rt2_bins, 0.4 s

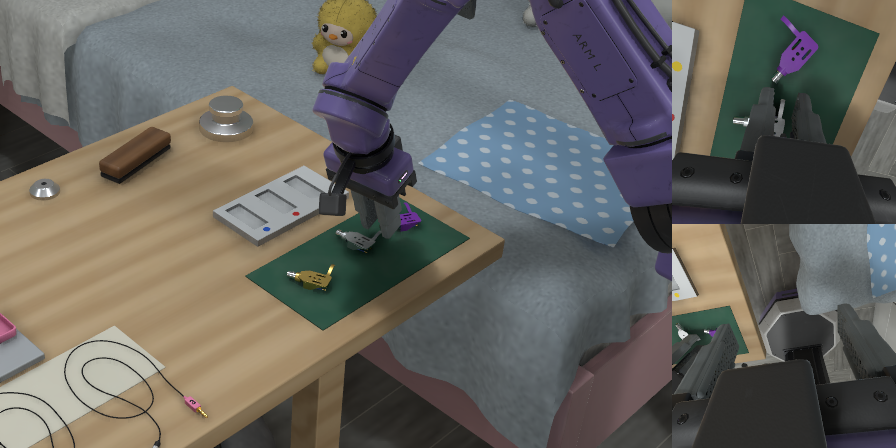R 563 6 197, 0 0 -100, 0 -100 0, 94. L 456 217 33, 4 -34 -94, -99 -13 1, 20. Camera -255 1076 821, 55 -60 -58, -71 -70 5

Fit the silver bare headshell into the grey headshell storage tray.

0 128 128 128 128 128 128 0 128 128 123 128 128 128 201
